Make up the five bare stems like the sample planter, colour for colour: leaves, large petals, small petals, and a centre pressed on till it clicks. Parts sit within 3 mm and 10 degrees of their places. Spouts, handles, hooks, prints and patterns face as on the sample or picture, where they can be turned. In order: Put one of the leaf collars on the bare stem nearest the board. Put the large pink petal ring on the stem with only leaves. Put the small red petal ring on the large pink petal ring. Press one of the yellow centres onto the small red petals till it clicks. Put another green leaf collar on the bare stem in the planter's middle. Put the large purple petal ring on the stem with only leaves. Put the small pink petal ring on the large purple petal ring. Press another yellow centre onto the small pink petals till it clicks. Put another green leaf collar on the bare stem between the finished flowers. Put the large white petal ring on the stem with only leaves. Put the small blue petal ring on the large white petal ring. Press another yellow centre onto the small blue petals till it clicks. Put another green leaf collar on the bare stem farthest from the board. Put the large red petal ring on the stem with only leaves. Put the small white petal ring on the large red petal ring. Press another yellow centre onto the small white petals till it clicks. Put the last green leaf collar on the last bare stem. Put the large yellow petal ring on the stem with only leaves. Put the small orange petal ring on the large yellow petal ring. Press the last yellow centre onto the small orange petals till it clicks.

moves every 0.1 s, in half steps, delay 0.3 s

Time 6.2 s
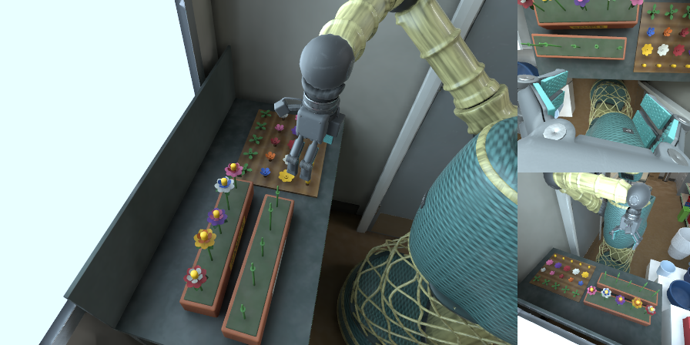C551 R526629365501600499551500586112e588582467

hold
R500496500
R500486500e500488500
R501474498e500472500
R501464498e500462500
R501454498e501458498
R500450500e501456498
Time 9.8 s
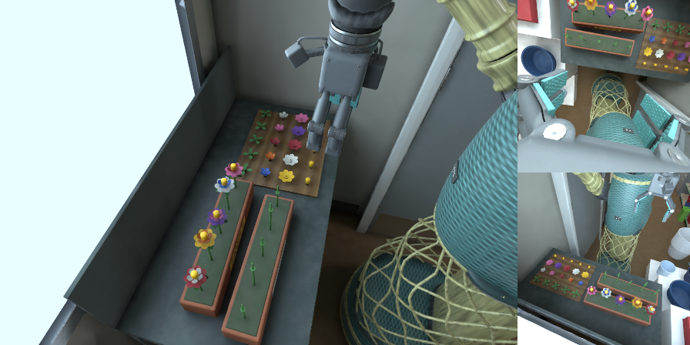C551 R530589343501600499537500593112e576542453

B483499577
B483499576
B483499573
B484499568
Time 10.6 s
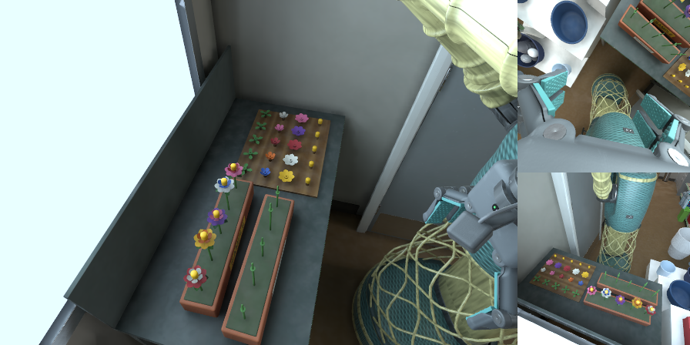C551 R561589283501600500494500600112e555542402

B494499523
R499500504 B497500511
hold
hold
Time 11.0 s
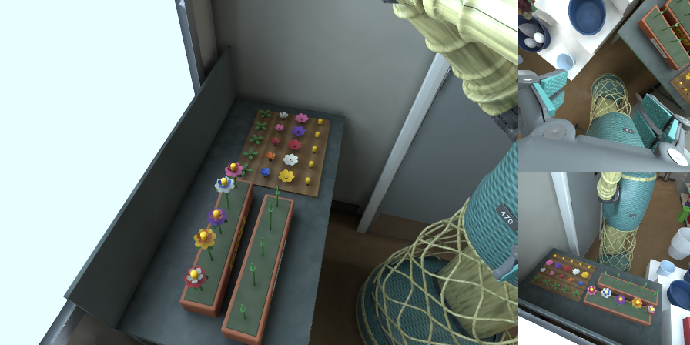C551 R576589267501600500479500598112e553542384

hold
hold
hold
R497502501500502500500
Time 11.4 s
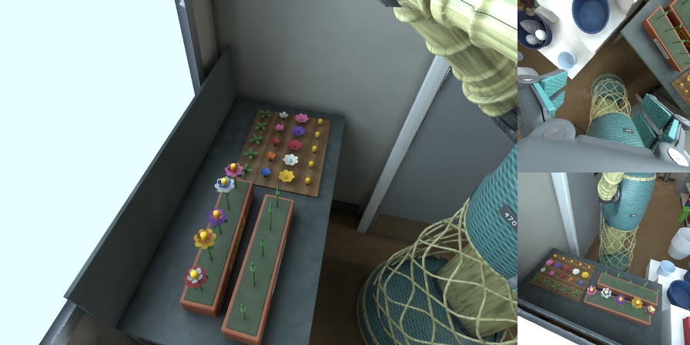C551 R578590266501600500477500597112e553542382

R491506501499504502500
R482510503499508504500
R474514504498512506500
R465520506495516509500
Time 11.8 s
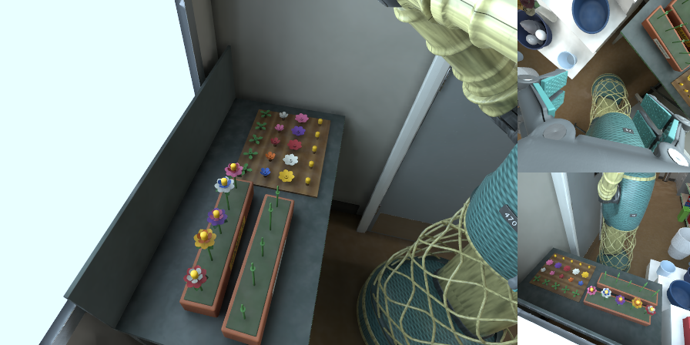C551 R577590266501600500478500598112e552542383

R455526509495520511500
R448530513495524511500
R441534515494528513500
R433538519491530514500
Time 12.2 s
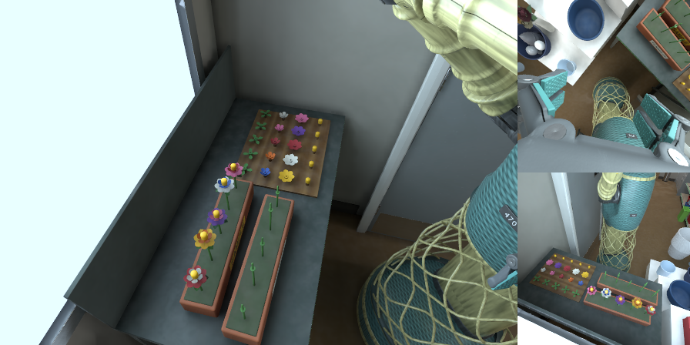C551 R571594267495600498489502599112e552542387

R425542525489532515500
R419544531488534517500
R415546538488536517500e502496547
R410550545486538517500e505496552
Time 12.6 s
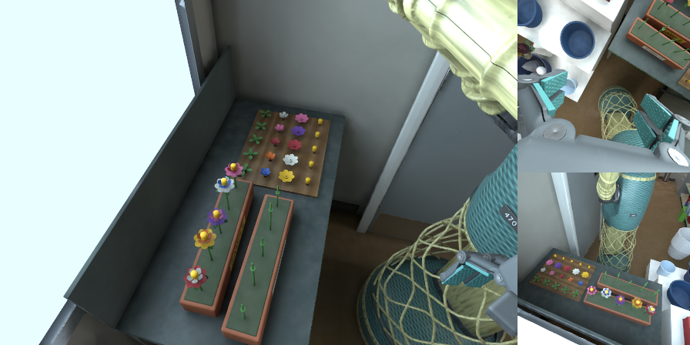C551 R557602271485599495510507599112e551542394

R409552551484538518500e504498556
R408554559482538517500e502500559
R410558566480536517500e504502562
R412560573480536517500e505504564
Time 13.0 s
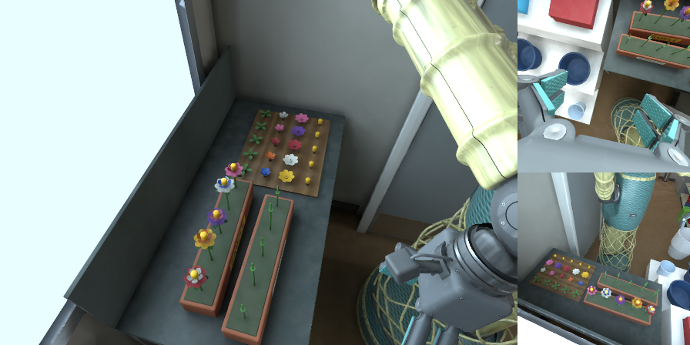C551 R540612278473596492533517593112e551542402

R416562581478536516500e508506568
R420566588475534513500e510506570
R427570593473530513500e513508573
R436572591471524512500e515508574
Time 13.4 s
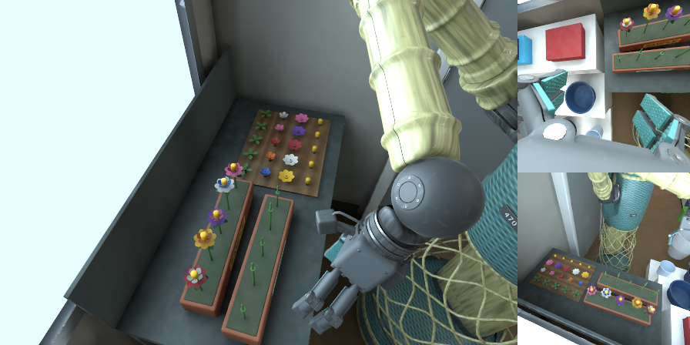C551 R520625293458590489554535577112e552543415

R452568579472512510500e518506569
R469558559474494509500e521500559
R485542535480478511500e522494544
R498526514488464513500e522488530
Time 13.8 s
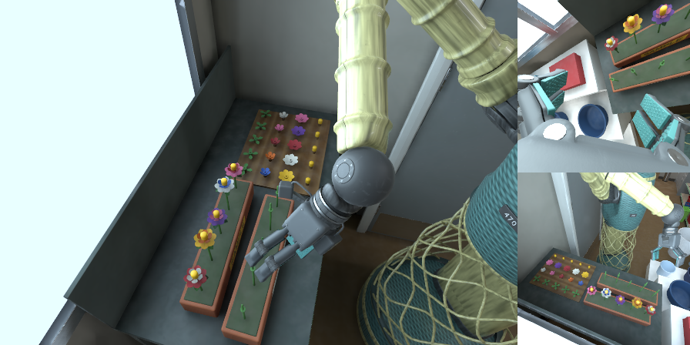C551 R504640312447583482565554553112e555545431

R506518502495454515500e521484519
R509510499502444520500e521482513
R508506500507436525500e520482510
R506504506514434529500e519484508
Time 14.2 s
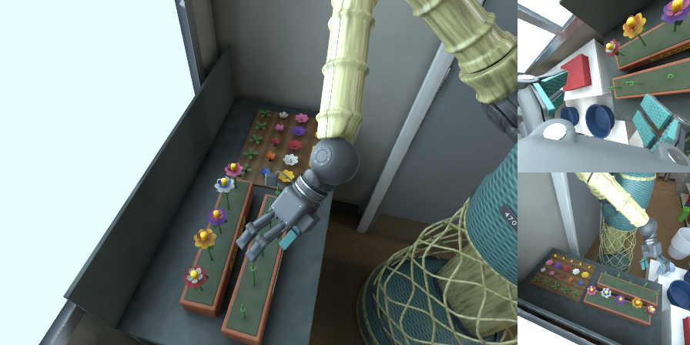C551 R500650321445574461553567552112e559544441

R502506513519436533500e515486505
R498508520522436536500e514486502
R494512527524438537500e513486500
R490518539527440534500
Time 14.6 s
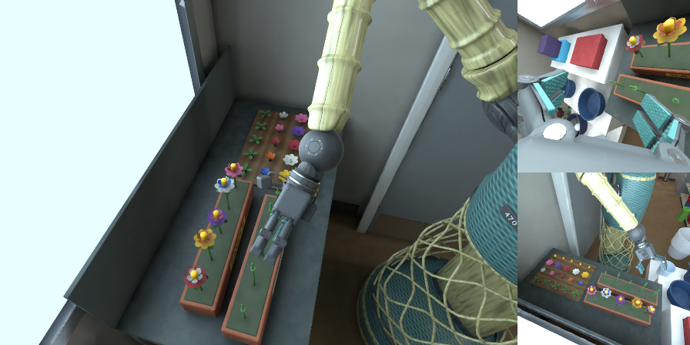C551 R501652322455567441511569571112e563540444

R483528555529446528500
R473538580532456518500
R460550609535474502500e511474470
R451548629534496485500
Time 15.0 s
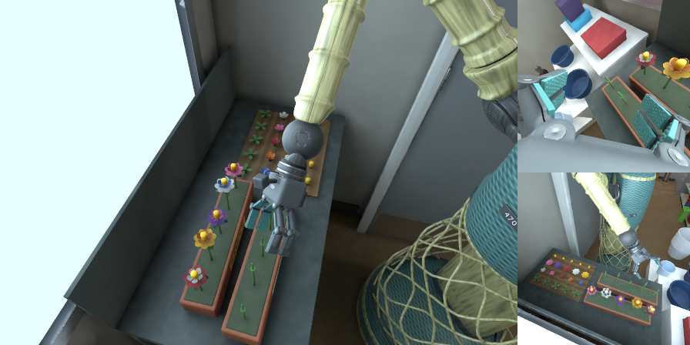C551 R500655328467568434457551574112e566537444

R446538638529518475500e510468449
R450522633525534472500e508468446
R457510625523542474500e508470446
R461498618520542477500e508472446
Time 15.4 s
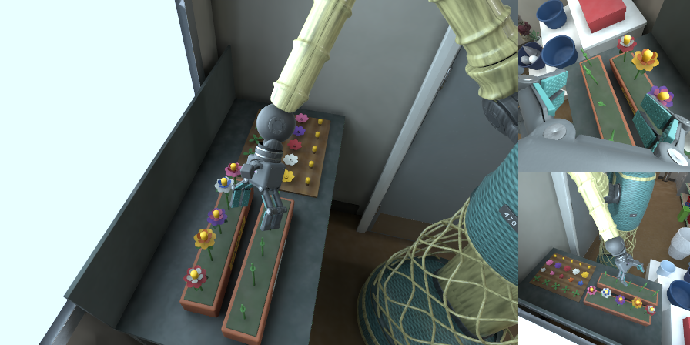C551 R491666355479583448442532575112e569532438

R469490612519542479500e509476450
R476484610520540481500e510478455
R483480610520538483500e509480459
R490478606519536485500e509482463
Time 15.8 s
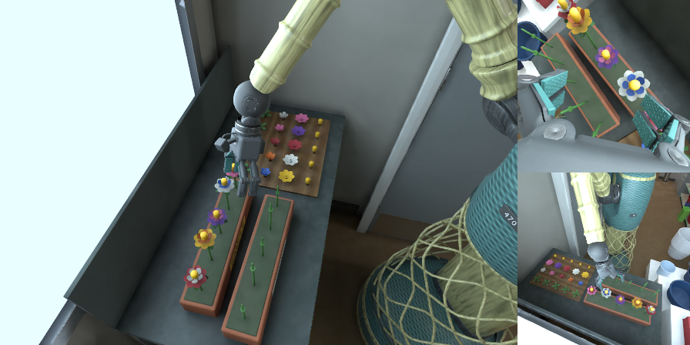C551 R483668379484592464467529590112e570528431

R498476600517534486500e510484469
R504474594516530488500e508486473
R507474584516526488500e507488479
R509478572514524490500e505492483
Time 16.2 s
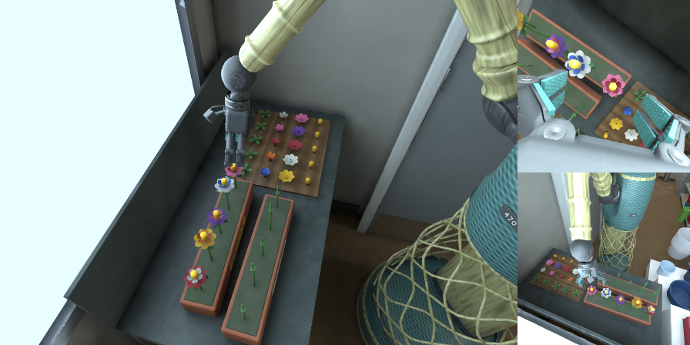C551 R479665404489598481497518598112e572524425

R511482560511520491500e505492485
R510484547508516494500e504494487
R510486536508514496500e504496489
R506488527506510495500e502498492
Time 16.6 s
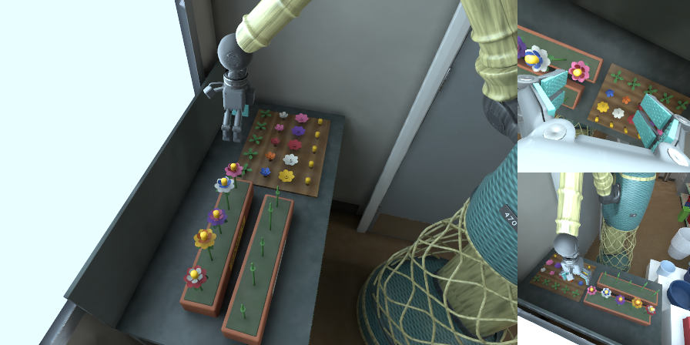C551 R481659423496600494517507598112e574521422

R504492514e500498494
R501498504503502499500e499498496
hold
hold
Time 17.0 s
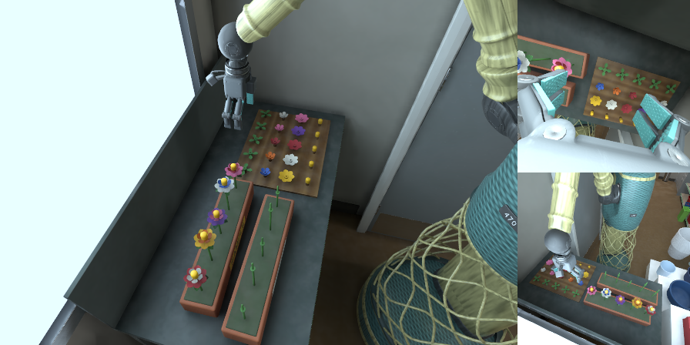C551 R483656433500600499527501596112e575520420

hold
hold
hold
R501498496
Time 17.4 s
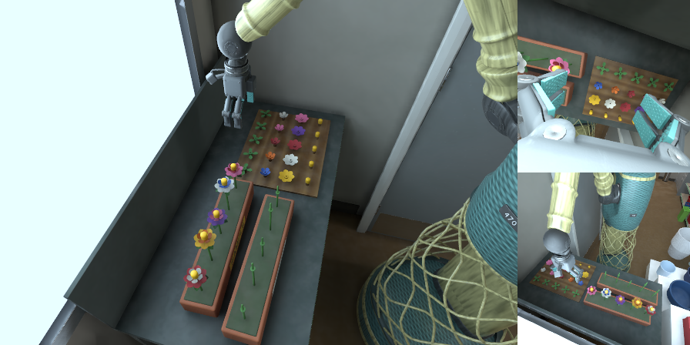C551 R483656433500600500528500596112e575520420

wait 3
R502512501500502500460
R500530500500508500460
R500554500500518500460
R500574500500526500460
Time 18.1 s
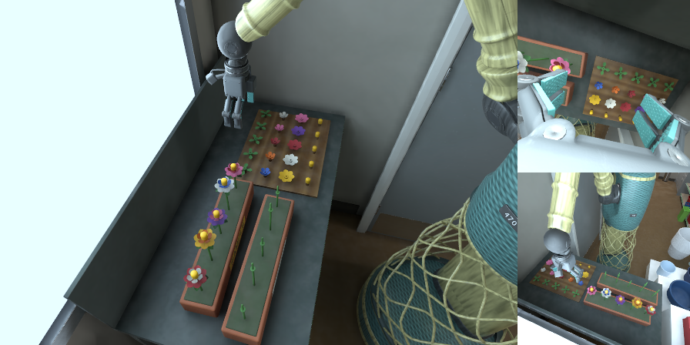C551 R483656433500600500528500596112e575520419

R501582498499532502482
R501580498499534502500
R500574500500534500500
R500572500500534500500
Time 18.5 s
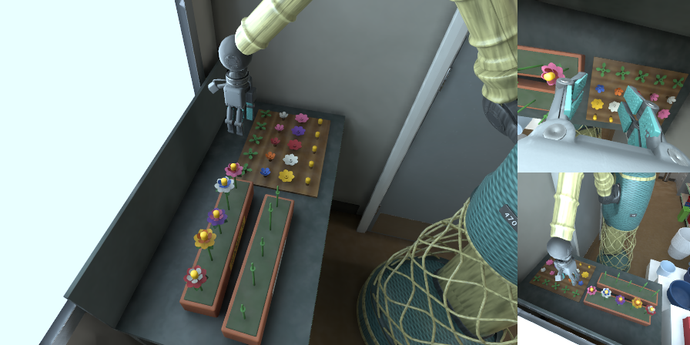C551 R483667433501600500540500592056e569525417

R499572497499534502500
R501574498499534502500
R500578500500534500500
R500580500500534500500
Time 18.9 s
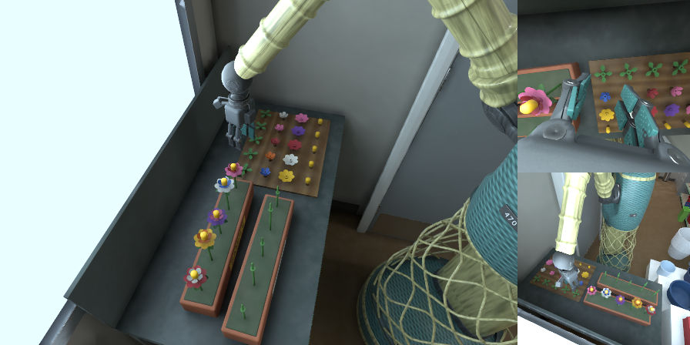C551 R483686433500600500565500576054e557536412

R501574498499528502500
R501562498499520502500
R500542500500512500500
R501524498
